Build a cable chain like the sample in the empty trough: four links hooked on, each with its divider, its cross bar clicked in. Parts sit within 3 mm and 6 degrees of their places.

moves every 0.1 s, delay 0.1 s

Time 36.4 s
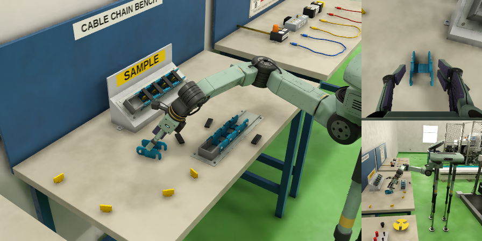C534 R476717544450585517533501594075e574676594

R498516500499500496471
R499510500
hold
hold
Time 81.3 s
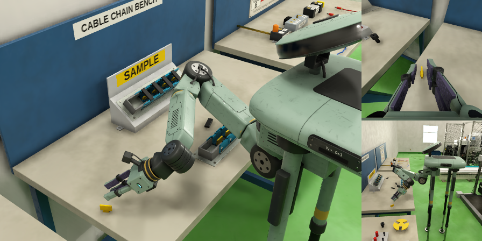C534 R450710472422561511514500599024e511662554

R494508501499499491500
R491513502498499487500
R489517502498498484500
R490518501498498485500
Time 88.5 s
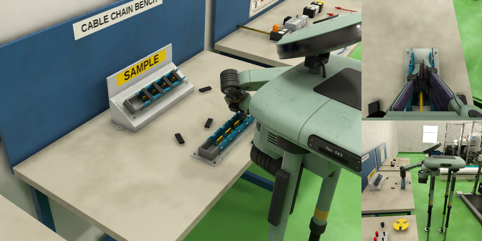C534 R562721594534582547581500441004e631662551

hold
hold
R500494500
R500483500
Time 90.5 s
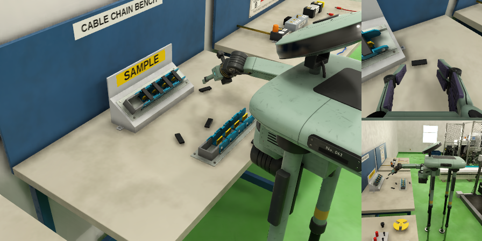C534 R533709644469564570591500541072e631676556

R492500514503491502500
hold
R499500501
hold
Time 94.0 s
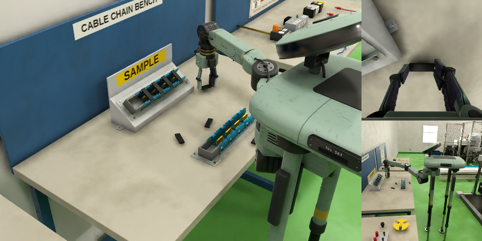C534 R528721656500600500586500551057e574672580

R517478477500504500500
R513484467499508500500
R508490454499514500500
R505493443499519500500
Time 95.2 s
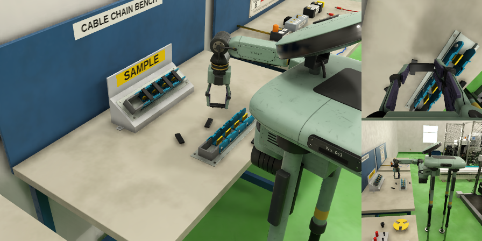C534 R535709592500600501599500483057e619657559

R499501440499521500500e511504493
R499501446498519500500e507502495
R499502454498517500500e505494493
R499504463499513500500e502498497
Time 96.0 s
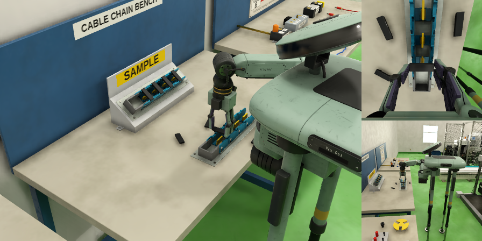C534 R535712556500600500581500442057e625659555

hold
R500500500
hold
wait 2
R500504501
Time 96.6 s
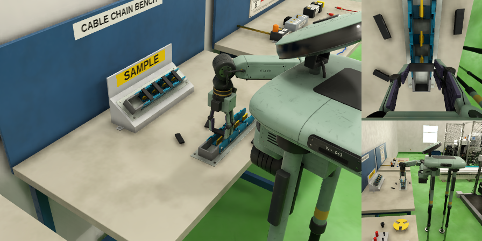C534 R535712555500600500581500442057e625660556

R500508501
R500509501500500501500
R500509500
R500509500
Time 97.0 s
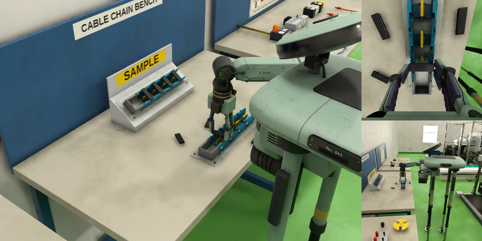C534 R535715555500600500581500442057e625661556

R500509500
R500510500
R500512500
R500513500
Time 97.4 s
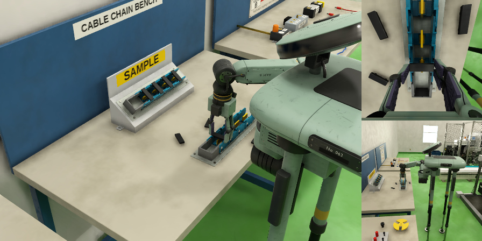C534 R535717555499600500581500442057e625662556

hold
R500509500
R500506500
R500505500
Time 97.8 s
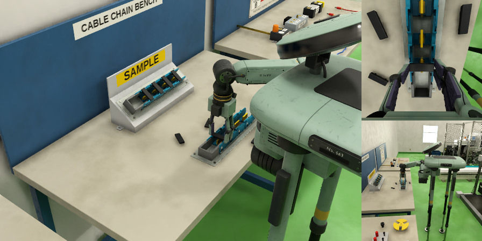C534 R535718555499600500581500442057e625662556

hold
hold
R500500500
hold
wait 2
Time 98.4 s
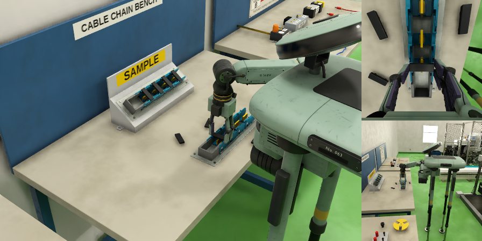C534 R535718555499600500581500442057e625662556

R500500500500500500513
hold
hold
hold
hold
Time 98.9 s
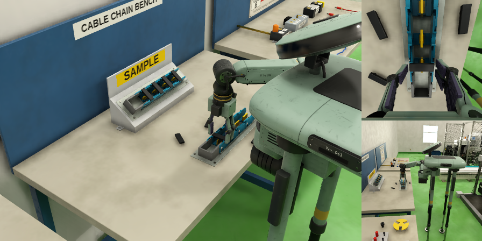C534 R535718555499600500581500442068e625662556

hold
R500498501
R500492501
R502488501500497500500
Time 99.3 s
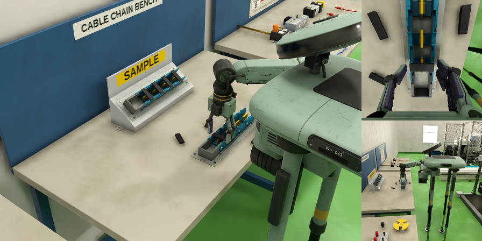C534 R535717555499600500581500442070e625662556

R506490501500491500500
R511493502500485500503
R515495503500480499500
R519497503500475499500
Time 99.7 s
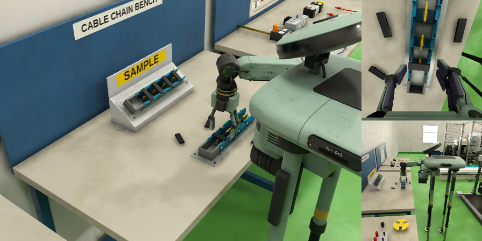C534 R538712556499600500590501456072e627663555

R520498504500473500500e516512488
R521499504500472500500e518502481
R521499504500471500500e518498479
R521500504500472499500e516500481
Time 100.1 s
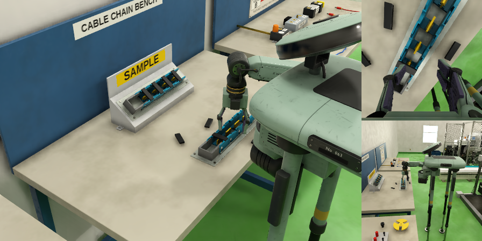C534 R547712558499600500600501496073e634668549

R521500504500472499500e515501481
R521500504500472500500e515496476
R521500504500472500500e515495475
R521501504500472500500e513498477
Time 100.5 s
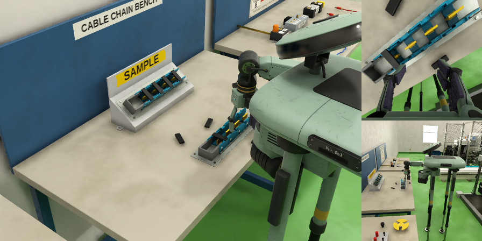C534 R556712560500600500593500537073e642668540

R521501504500471500500e512502479
R520501504500472500500e511502480
R519501504500473500500e510500480
R517501503500476499500e508497482
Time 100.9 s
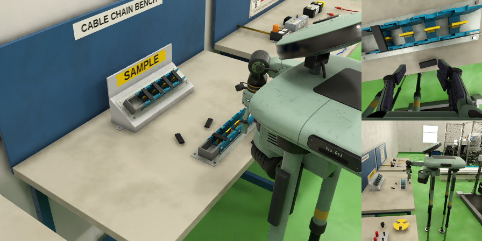C534 R565712561499600500569501572073e647668530

R513501502500483499500e506502489
R508501502500489500500e504506495
R504500501
R501500500
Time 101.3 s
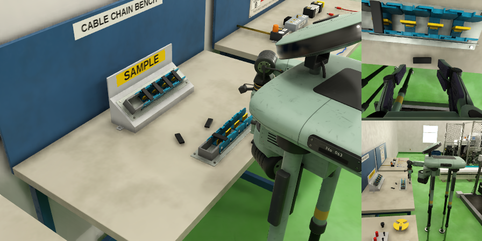C534 R570712562500600499551501586073e650669525

hold
hold
hold
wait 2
R500509500
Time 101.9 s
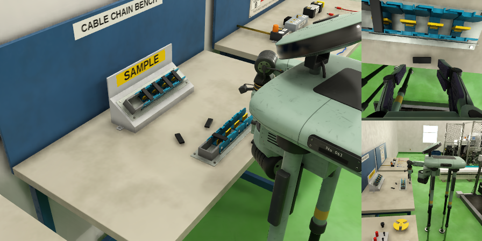C534 R570712562500600500551500586073e650669525

R500519500
R500524500
R499522500
R499519500
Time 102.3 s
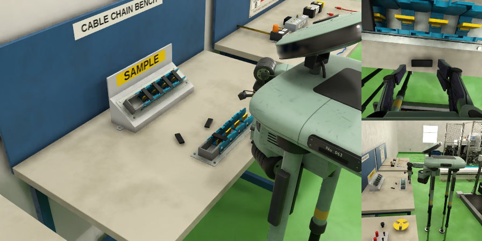C534 R570720562500600499551501586073e651672525

R500514500
R500508500
hold
hold
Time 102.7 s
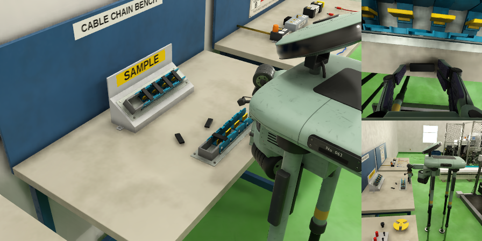C534 R570725562500600499551501586073e652676526

R500499500500500500472
hold
hold
hold
hold
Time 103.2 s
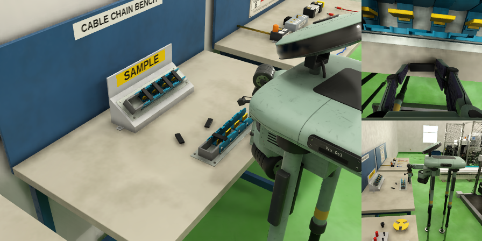C534 R570725562500600499551501586061e652675526

hold
hold
hold
hold
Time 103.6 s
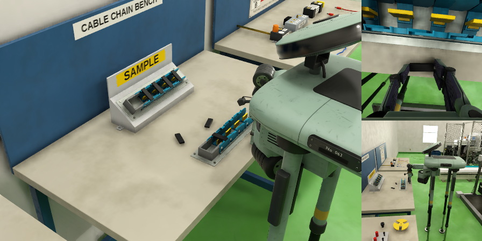C534 R570725562500600499551501586057e652675526

hold
R500488500
R499477501500498500500
R496474501500493500500
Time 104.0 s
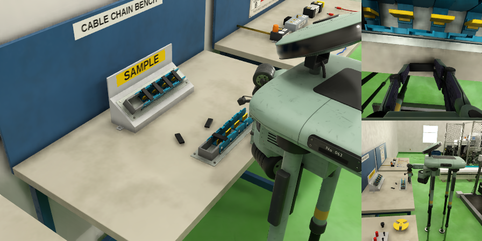C534 R570723562500600500551500586057e651674525

R493476502500488500500e493481505
R489481503500482500500e491477506
R486485503500477500500e490487513
R484489504500474500500
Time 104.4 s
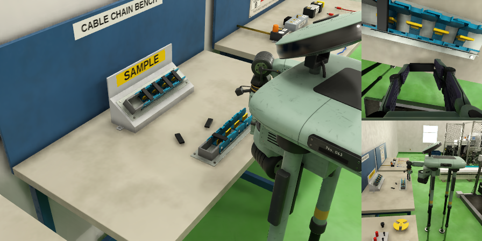C534 R567713563500600500535500594057e649667528

R484493504500474500500
R483496504500473500500e488500521
R483498503500473500500e489491514
R484499504500473500500e489494514
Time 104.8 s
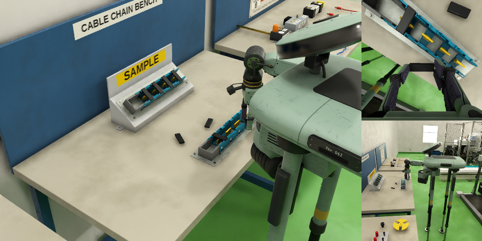C534 R560709565500600500496500600057e644667537

R484499504500473501500e488503518
R484500504500474501500
R484500504500473500500
R484501503500474500500e486495514
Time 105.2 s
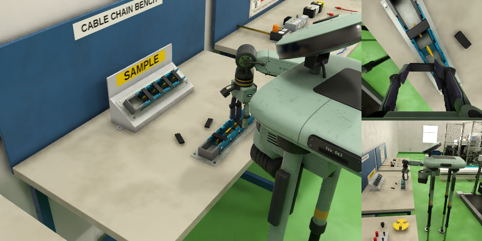C534 R553709566500600500456500590057e638667544

R484502503500475500500e488490510
R486502503501477500500e490498511
R489503503501482501500e491506511
R493506502500489501500
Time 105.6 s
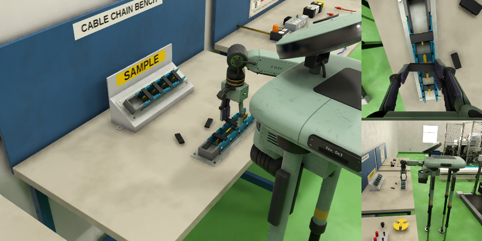C534 R546710568500600500426500567057e633665550

R497508501500494500500
R499506500500497500500
hold
hold
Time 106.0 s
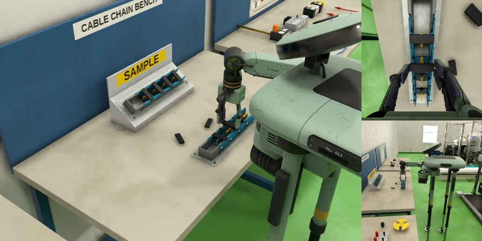C534 R544712568500600500419500558057e631668553

hold
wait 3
R500504501
R501508501
R501509500
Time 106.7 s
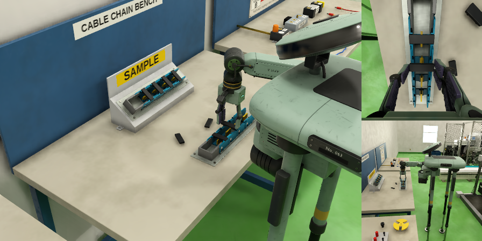C534 R544713568500600500419500558057e632668553

R500509500
R500509500
R500510500
R500510500
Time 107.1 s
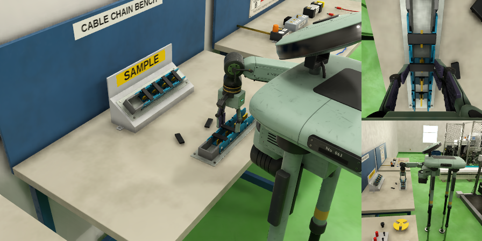C534 R544717568500600500419500558057e632671553

R500512500
R500512500
hold
R500509500
R500506500
R500505500
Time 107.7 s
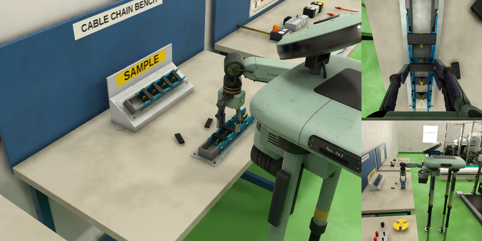C534 R544717568500600500419500558057e632671553

hold
hold
R500500500
hold
hold
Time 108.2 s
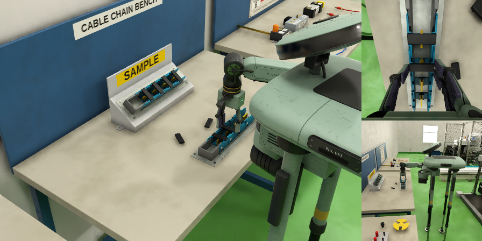C534 R544717568500600500419500558057e632671553

hold
R500500500500500500513
hold
hold
hold
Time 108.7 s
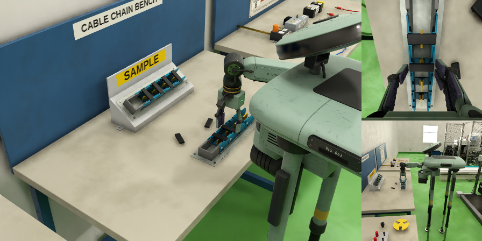C534 R544717568500600500419500558066e632671553

hold
hold
R500498500
R499492500499501500500
R496487500498503501500
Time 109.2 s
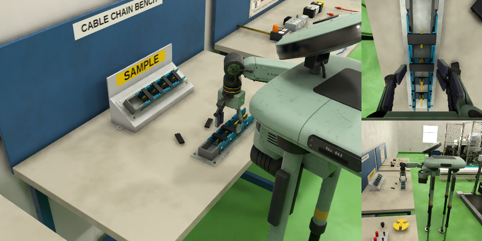C534 R544717568500600500419500558070e632671553

R489488499494505504500
R481491497490508508503
R473494496486512513500
R468495496484515516500
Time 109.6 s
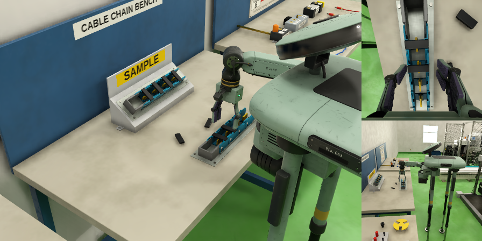C534 R539712568493599492423500564070e630670555

R465496496483516518500
R464497496484517520500
R464498496485517521500
R464499497487517522500
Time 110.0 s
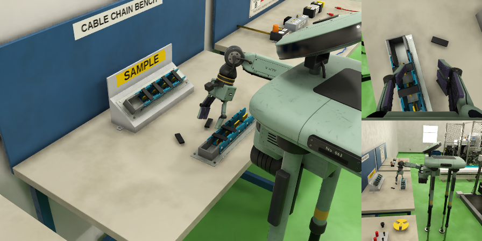C534 R525710566465590473440500580073e630681558

R465499497489516522500
R470499497491514520500e508534491
R478499498493511516500
R486499499496507511500
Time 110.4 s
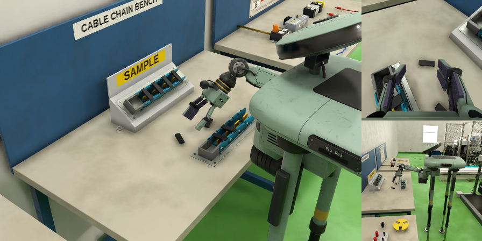C534 R510710565434569471460500592073e632696556

R493500500
R498500500
hold
hold
